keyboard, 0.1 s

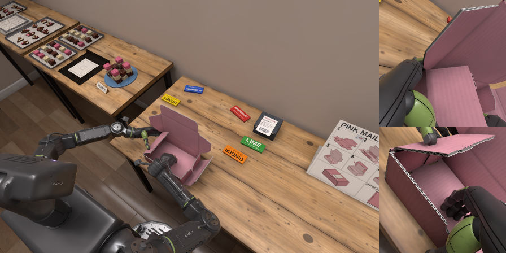R -201 1025 509, -6 100 -3, 23 5 97, 67, tips 15 2 124, 20 87 124, 3 81 123, -13 82 121, -28 84 109. L -234 956 629, 74 29 -61, -56 -25 -79, 96, tips 18 26 115, 20 -119 115, 3 -121 116, -13 -123 112, -29 -117 92. Base. Camera 1842, -6 80 60, 100 8 0

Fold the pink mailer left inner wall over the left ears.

L> f4 s2 i4
